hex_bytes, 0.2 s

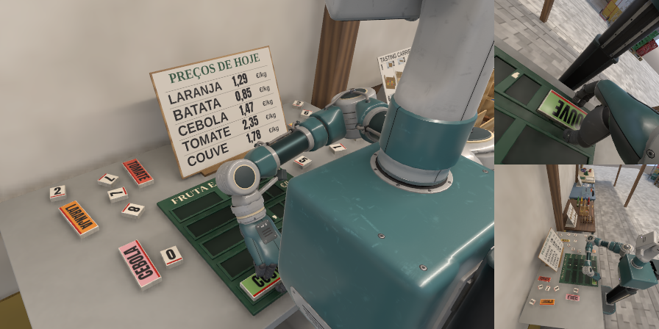R 69 623 491, -1 100 1, 63 1 -78, 52, tips 15 13 125, 24 80 126, 6 80 126, -10 41 57, -22 41 51. Base. Camera 1536, 2 58 82, 100 -3 0

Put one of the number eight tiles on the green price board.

7FC8017D480080080071980080080080080D8008008008008018018258007FF814800800800
